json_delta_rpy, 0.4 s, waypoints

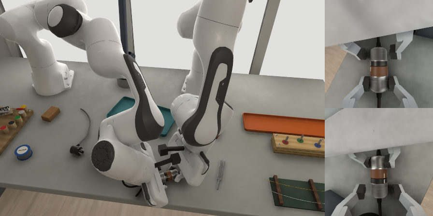R 556 202 28, -38 45 -81, 91 36 -22, 48. L 533 249 22, 35 -49 -80, -91 -37 -17, 30. Camera 1042 241 731, -76 -5 -65, -6 100 0

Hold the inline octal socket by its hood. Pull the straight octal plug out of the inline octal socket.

{"right": {"position": {"x": -1.1, "y": 1.0, "z": -4.0}, "rotation": {"roll": 0.0, "pitch": 0.0, "yaw": -0.1}}, "left": {"grip": 0.01}}
